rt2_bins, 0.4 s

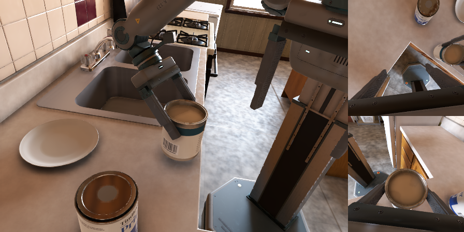R 550 -117 1033, -26 66 -70, 93 36 0, 111. L 553 120 1188, 0 0 -100, 0 -100 0, 128. Camera 900 227 1386, -55 -62 -57, -79 60 10

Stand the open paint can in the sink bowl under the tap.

0 126 82 128 128 128 73 64 128 128 128 128 128 128 0
